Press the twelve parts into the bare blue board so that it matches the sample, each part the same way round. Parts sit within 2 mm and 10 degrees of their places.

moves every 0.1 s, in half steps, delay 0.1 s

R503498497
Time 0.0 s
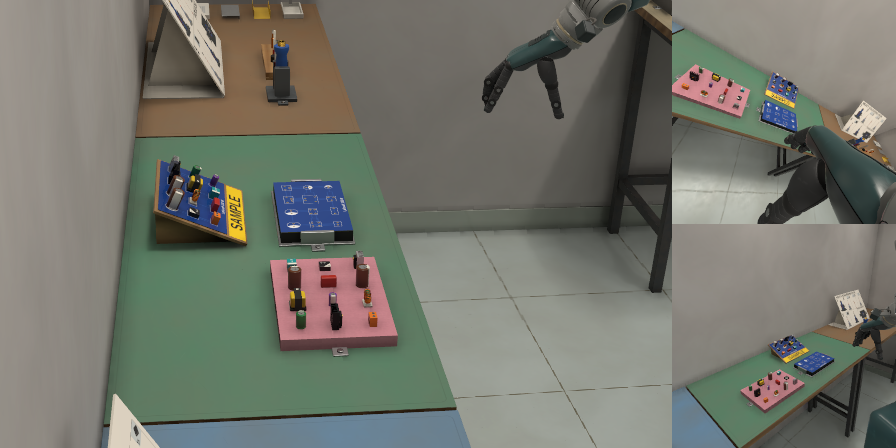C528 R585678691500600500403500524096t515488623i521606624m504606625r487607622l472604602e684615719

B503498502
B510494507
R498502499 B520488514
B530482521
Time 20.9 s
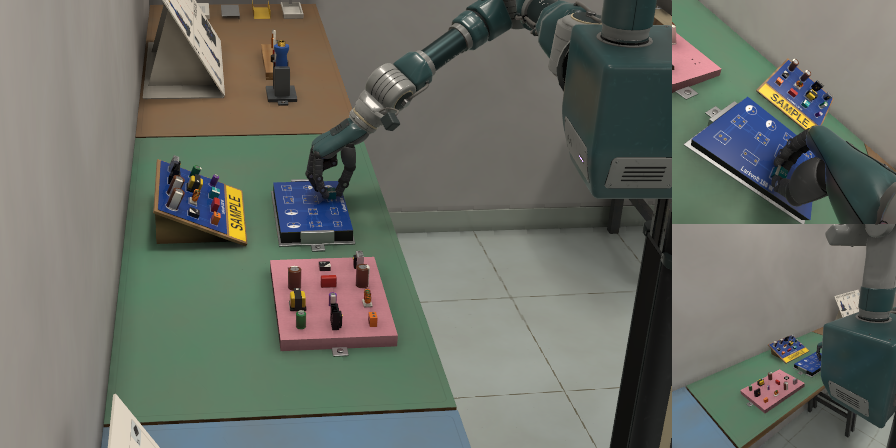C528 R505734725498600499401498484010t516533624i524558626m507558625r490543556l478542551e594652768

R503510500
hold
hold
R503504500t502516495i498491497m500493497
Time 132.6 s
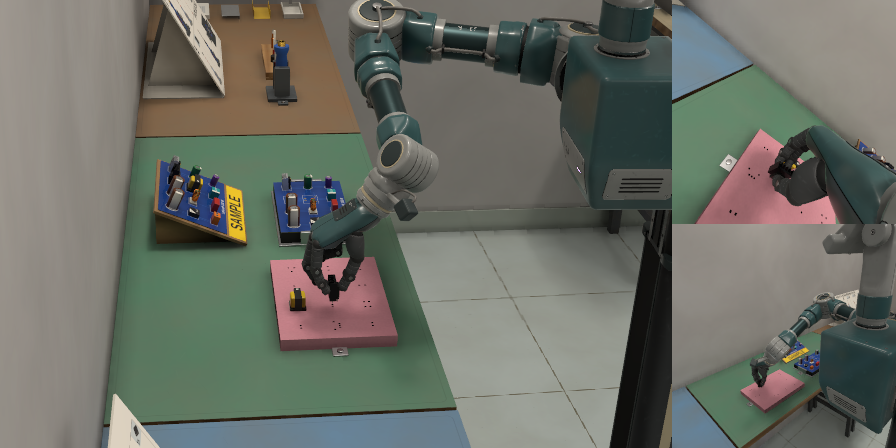C528 R506724622499600500401499488011t515534624i523560625m506560625r491541558l479541552e523650702

R479478613
R479490615
R479496615500500497500r500501499
R477498614
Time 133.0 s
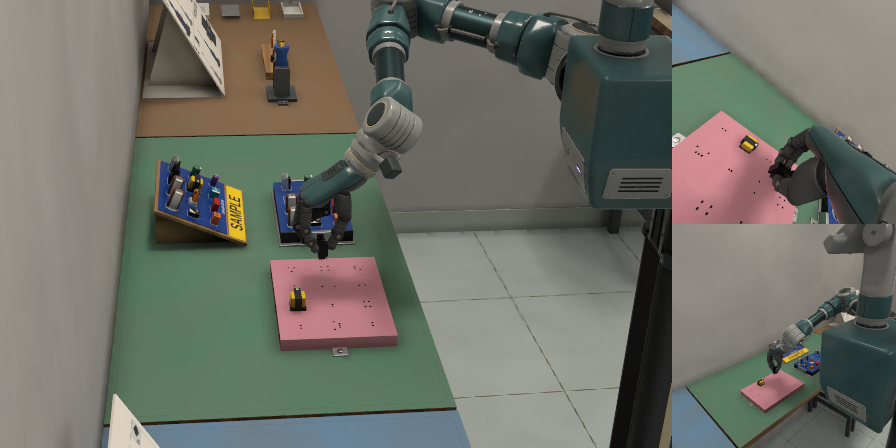C528 R501720647499600500401499487011t515534624i523560625m506560625r490541557l478542551e533645726

R477498614e578496591
R479500615502502501500e581496584
R478500617
R476500616
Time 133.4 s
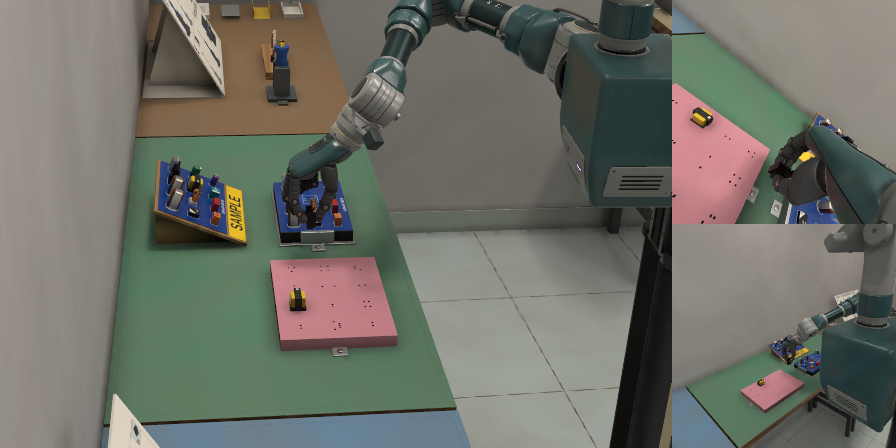C528 R495720673499600500401499488011t515534624i523560625m506560625r490542556l478542551e549645747

R476498616
R476498616
R477500614
R477498614
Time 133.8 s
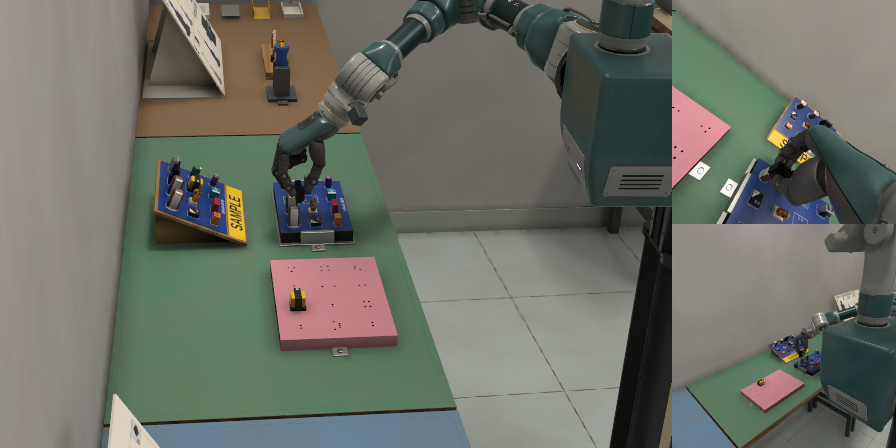C528 R490720699499600500401499488011t515534624i523560625m506560625r490542556l478542551e567647759

R479498603500500500500
R483498585
R488498558e519498505
R494500529
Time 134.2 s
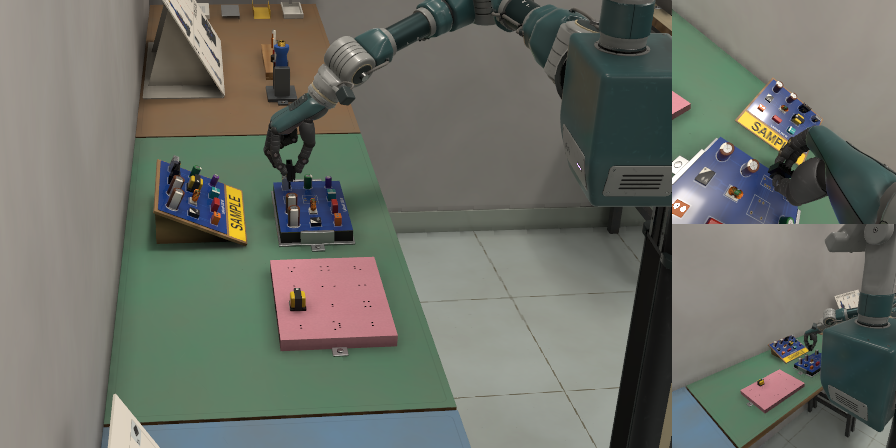C528 R485720720500600500401500488011t515534624i523560625m506560625r490542556l478542551e578649764

R499506510
R502516501
R503524500
R503528497
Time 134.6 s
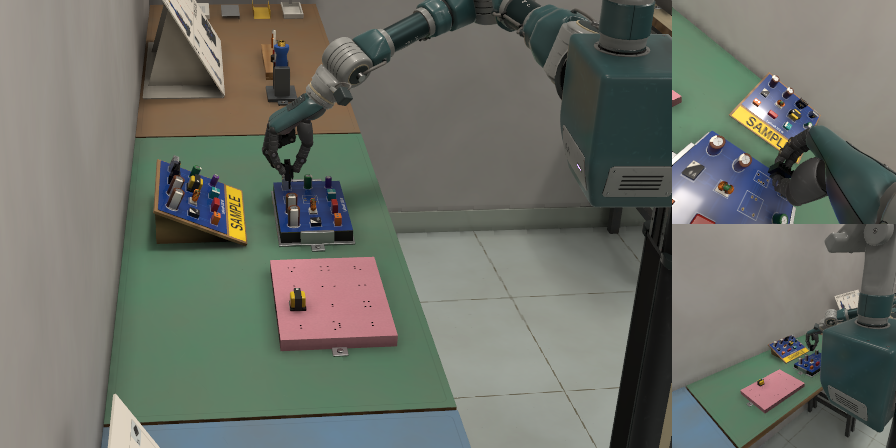C528 R485722723500600500401500488011t515534624i523560625m506560625r490542556l478542551e579649764

R503528497
R503524497
R503518497
R501510498
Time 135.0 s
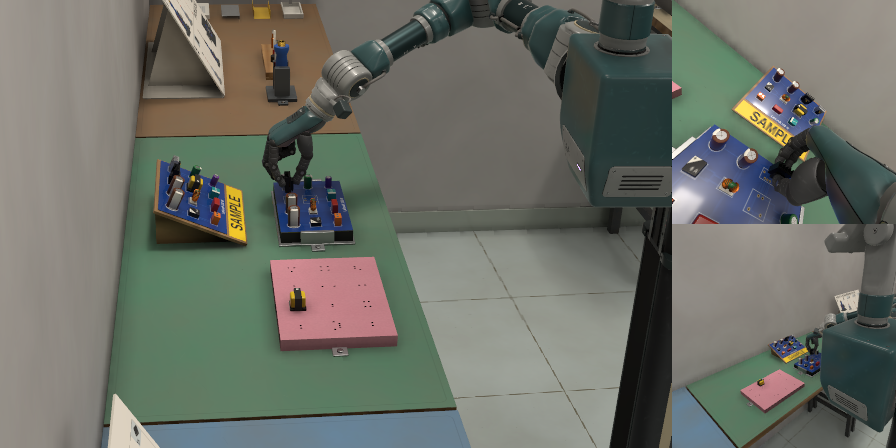C528 R485728722500600500401500488011t515534624i523560625m506560625r490542556l478542551e577650764

hold
hold
R503500497
hold
hold
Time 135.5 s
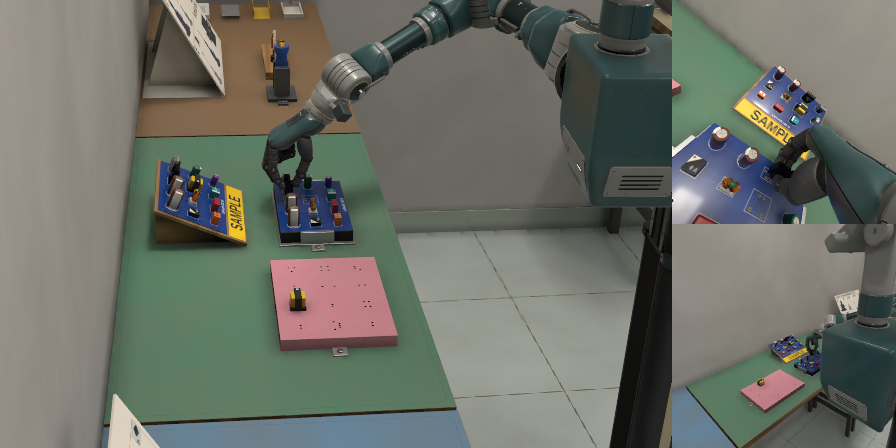C528 R485729723499600500401500488011t515534624i523560625m506560625r490542556l478542551e577650764

hold
R503502497
R503504497
R503504497
R503504497e497510500
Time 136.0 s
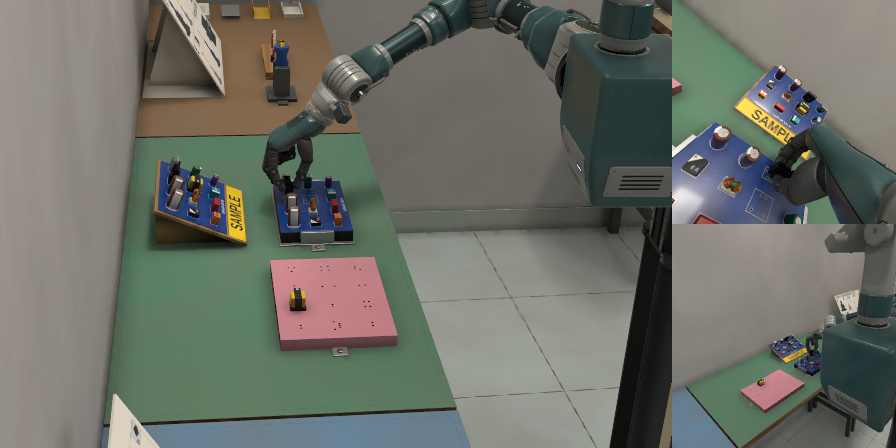C528 R485730722500600500401500488011t515534624i523560625m506560625r490542556l478542551e576650763

R503506497
R503510500
R501510498
R504514498
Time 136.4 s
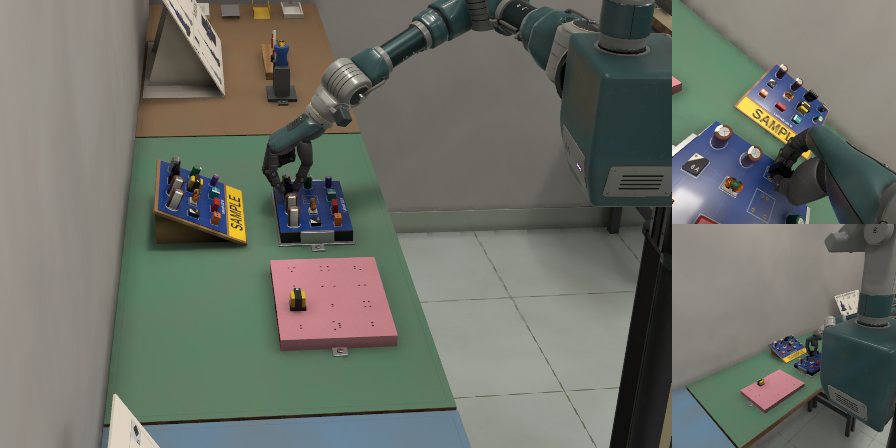C528 R485732722499600500401499488010t515534624i523560625m506560625r490542556l478542551e576652763

R504514498
R504516498
R504514501500502497500
R504512501
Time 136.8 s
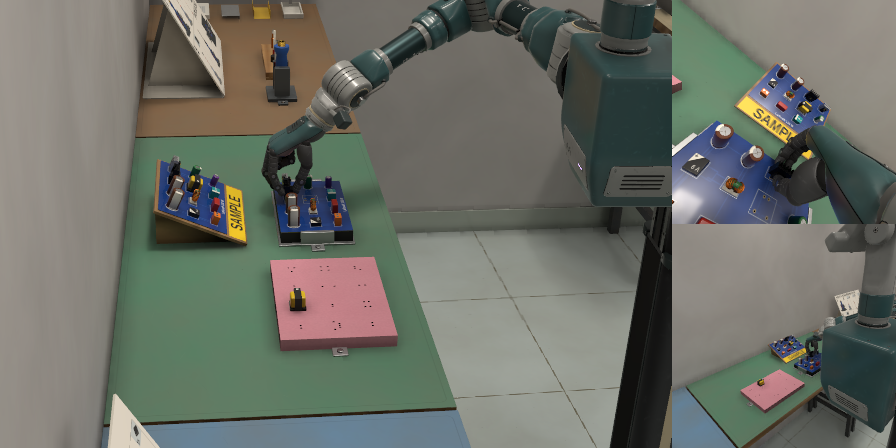C528 R484733722499600500401499488010t515534624i523560625m506560624r490542556l478542551e575652763

Rt501519493r500501499
hold
hold
R504512501
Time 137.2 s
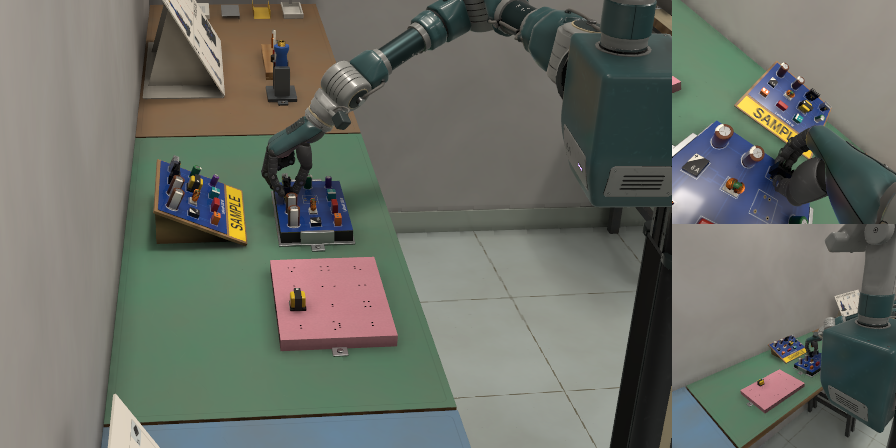C528 R484733722500600500401500489010t514534624i523560625m506560624r490543556l478542551e575652763

R506512500
hold
R504512498
hold
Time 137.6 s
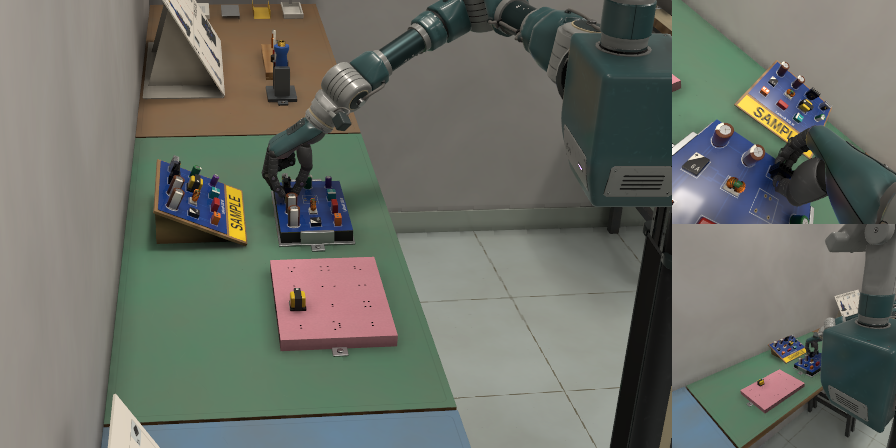C528 R485733722499600500401499489010t514534624i523560625m506560624r490543556l478542551e575652763

R504512501
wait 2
Rt501510497i500496499m500496499
R504508498t501500500i500499500m500499500
R504506498t500499500i500501500m500501500
R504504498t500499500i500502500m500502500
